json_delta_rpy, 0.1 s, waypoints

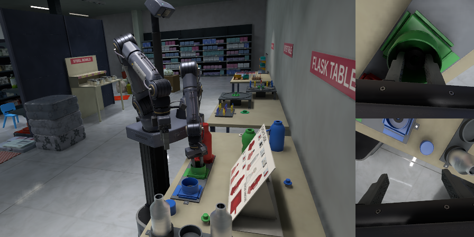R 393 -385 307, 0 0 -100, 82 -58 0, 90. L 338 -112 49, 1 8 -100, -50 -86 -7, 33. Base. Camera 1062 -987 690, -67 68 -30, 73 68 -6

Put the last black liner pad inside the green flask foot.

{"right": {"position": {"x": 0.0, "y": 0.5, "z": 0.2}, "rotation": {"roll": 0.1, "pitch": 0.1, "yaw": -0.4}}, "left": {"position": {"x": 0.1, "y": 0.4, "z": -11.3}, "rotation": {"roll": -0.6, "pitch": 0.2, "yaw": 0.0}, "grip": 0.28}}
